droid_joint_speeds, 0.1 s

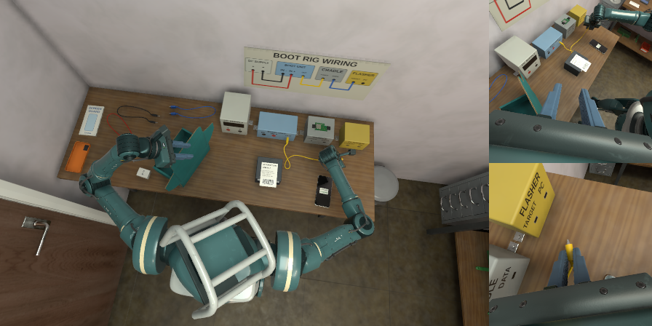R joints 53 59 -63 86 -141 83 89, 529 -478 66, 25 -48 -84, -88 -48 1, 10. L joints 74 55 -27 124 -71 91 4, 366 152 419, 28 -65 -71, -92 -38 -1, 31. Torso joints 454. Base. Camera 47 -77 1322, 31 3 -95, 12 -99 0

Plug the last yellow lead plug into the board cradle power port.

[-0.04, 0.10, -0.08, 0.46, 0.01, -0.31, -0.61, 1.00, -0.01, 0.01, 0.01, 0.00, 0.00, 0.00, -0.01, 0.72, 0.000, 0.000, 0.000, 0.00]
